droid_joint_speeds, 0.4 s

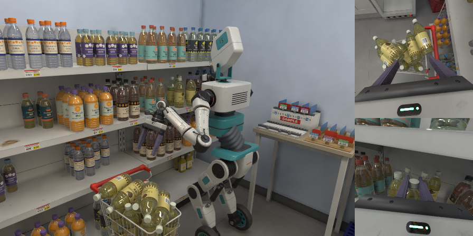R joints 47 49 -21 134 37 -62 37, 555 -173 1155, 92 38 -8, 38 -92 0, 30. L joints -47 31 77 138 43 -115 -111, 106 607 857, -1 45 -89, 99 10 3, 106. Torso joints 278. Base. Camera -947 1375 1423, 70 -66 -28, -68 -73 3

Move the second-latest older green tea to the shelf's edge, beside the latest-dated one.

[0.27, -0.43, -0.38, -0.17, -0.93, -0.68, 0.27, 1.00, 0.00, 0.00, 0.00, 0.00, 0.00, 0.00, 0.00, 0.17, 0.000, 0.000, 0.000, 0.000]
